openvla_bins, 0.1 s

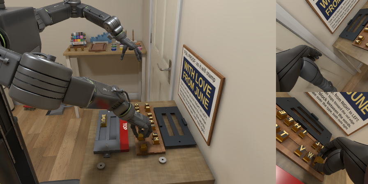R 11 165 752, 0 88 47, 100 -5 8, 15, tips 13 25 104, 19 53 105, 5 52 105, -8 33 49, -18 34 44. L -42 -181 1071, 0 88 47, -99 -8 14, 81, tips 13 10 103, 18 -89 104, 3 -90 105, -11 -90 102, -24 -88 86. Base. Camera 555, 0 -88 -47

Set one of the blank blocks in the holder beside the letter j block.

112 123 136 128 128 128 0 128 128 128 128 128 128 128 128 128 128 128 128 128 128 128 128 128 128 128 128 128 255 128 128 128 128 128 128 128 128 128 128 128 128 128 128 128 128 128 128
